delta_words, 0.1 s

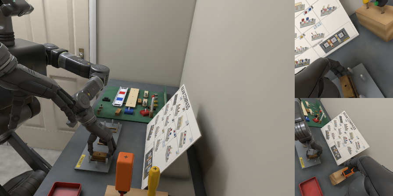R -214 266 393, 0 100 0, 84 0 54, 96, tips 15 -12 123, 21 106 124, 4 106 125, -13 107 122, -28 104 102. L -127 557 614, -4 99 -10, -100 -4 4, 49, tips 15 -14 124, 23 -78 125, 6 -78 125, -10 -43 56, -22 -42 51. Base. Camera 593, 5 43 90, 99 -11 0

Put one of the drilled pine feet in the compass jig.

R near 1t500500500 L down 2 near 2 tipaway 0 close 15t502475496i499511498m500510498r500500500l500500500 B500500500
